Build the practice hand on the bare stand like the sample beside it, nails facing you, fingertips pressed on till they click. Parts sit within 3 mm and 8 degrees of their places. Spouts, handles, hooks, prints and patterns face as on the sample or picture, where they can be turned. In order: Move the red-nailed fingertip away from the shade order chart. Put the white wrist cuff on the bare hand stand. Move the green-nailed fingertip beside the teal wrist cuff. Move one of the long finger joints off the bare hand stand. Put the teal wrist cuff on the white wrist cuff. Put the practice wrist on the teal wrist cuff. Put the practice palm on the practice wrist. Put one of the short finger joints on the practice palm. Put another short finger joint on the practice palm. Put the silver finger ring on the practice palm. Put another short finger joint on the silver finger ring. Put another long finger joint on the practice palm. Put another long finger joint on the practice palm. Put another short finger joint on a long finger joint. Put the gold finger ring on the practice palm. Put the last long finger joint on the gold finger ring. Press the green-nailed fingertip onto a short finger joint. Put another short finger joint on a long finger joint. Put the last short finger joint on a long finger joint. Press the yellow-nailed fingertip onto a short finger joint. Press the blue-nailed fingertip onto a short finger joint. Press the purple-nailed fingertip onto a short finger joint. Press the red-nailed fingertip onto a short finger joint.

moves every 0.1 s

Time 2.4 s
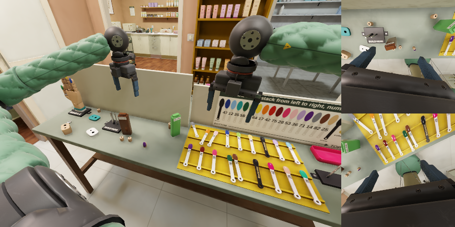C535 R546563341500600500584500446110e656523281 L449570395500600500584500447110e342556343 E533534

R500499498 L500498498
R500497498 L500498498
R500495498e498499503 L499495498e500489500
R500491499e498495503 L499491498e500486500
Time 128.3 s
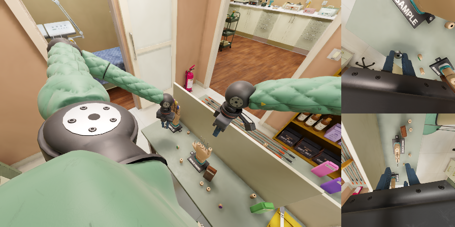C547 R552619339494600506434500424037e645516261 L491682393496599487595500468021e389556389 E553546

R501443496498491498500 L514455488500482500500
R500444495498492498500 L519458485500483500500
R500444495498492498500 L523462482500483500500
R500444494498491498500 L529468477499482500500
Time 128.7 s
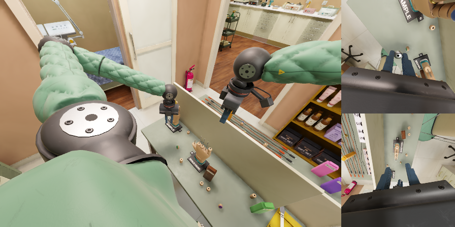C547 R552597338497600503443500418037e644503255 L497665389499599487600500491021e385554387 E553546

R500445492499491497500e494476492 L533477474499482500500
R500450489499492497500e494476491 L536485473500482500500
R499459484499493498500e497482490 L538492471500482500500
R499474473499493498500e502490488 L539496470500482500500
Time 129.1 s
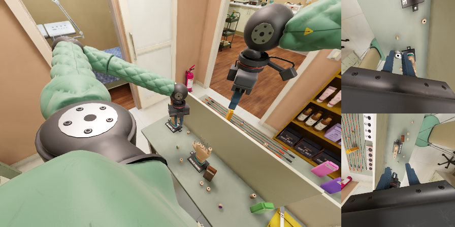C547 R552576335500600501454501411037e642492249 L512657379502599486598500517021e395556394 E553546

R498488461499493498500e506494485 L540498469500482500500e543507524
R498500451499493498500e509497483 L539500470500482499500e545506523
R497506446499492498500e510500483 L537502472500483499500
R496511448499491498500e509503486 L531510475500483500500
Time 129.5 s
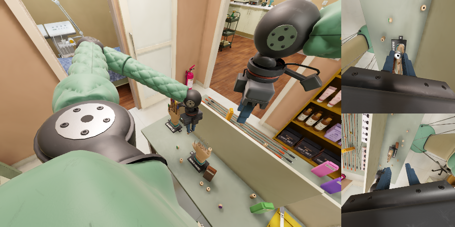C547 R551572318503600500464501407037e646489239 L528657366506599487590500543021e413560403 E553546

R497519457498492498500 L520522483500484500500
R497530471498493498500 L511527490500488500500
R498539488499493498500 L503523497500494499500
R499548496499492497500e501525523 L500515500
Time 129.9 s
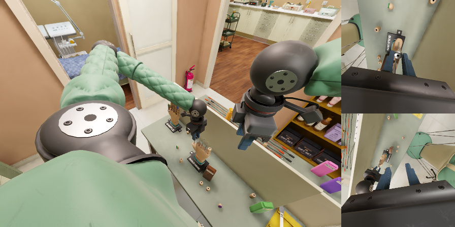C546 R550585303507600498477500403037e647494240 L536668361508599489580500560021e422565407 E553546

R500550499500492497500e499526524 L499505500
R500553498500491497500e500530525
R501553497500491498500e499532525
R501555497500491497500
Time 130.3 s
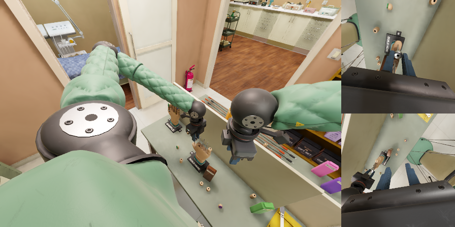C547 R550608303511599499490500401037e647504250 L536669361509599489580500560021e423565406 E553546

R501553498500492497500
R500554499500491497500
R500552499501491497500e495533523
R500553498501491497500e493533523
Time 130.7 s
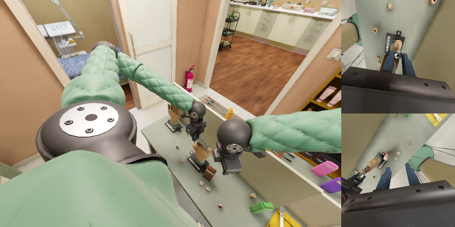C547 R551629303515599500501500400037e644518261 L536669361509599489580500560021e423565407 E553546

R500554498501491498500e493534521
R500554499500491498500
R501554499501492497500
R501553499501492497500
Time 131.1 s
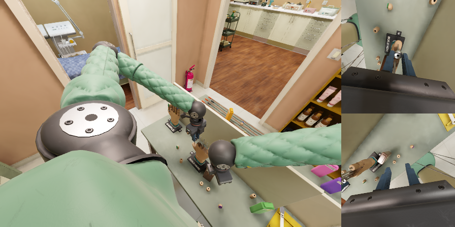C547 R551653303518598502515500401037e641534270 L536669361509599489580500560021e423565406 E553546

R500553499501491497500e489537518
R500554499501491497500e487536518
R500554499501491497500e487538516
R500550499501491498500e496550503
